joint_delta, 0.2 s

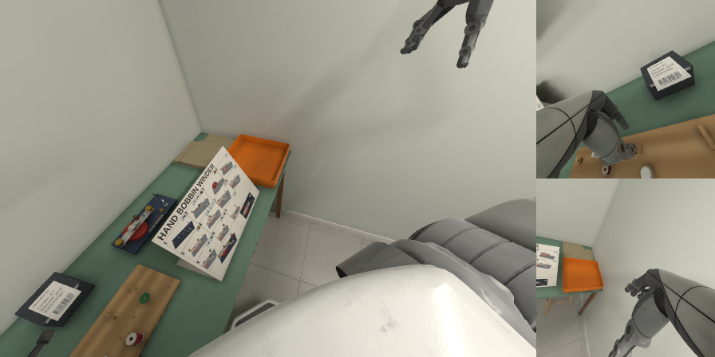R joints -28 92 75 112 101 -98 20, 383 -584 615, 0 0 -100, 100 0 0, 104, tips 9 -10 133, 25 112 135, 7 113 135, -11 113 131. L joints -30 35 -6 135 -7 -92 81, 297 488 94, 0 -1 -100, -43 -90 1, 16, tips 15 -28 134, 17 -74 135, 7 -47 80, -11 -43 71. Torso joints 840. Base. Camera 121 -36 735, 59 -29 -76, -45 -90 0

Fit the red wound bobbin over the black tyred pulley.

R500500500501500500500500 L419493532497489566516502t500501500i500499500m500500500r500500500 B500500500
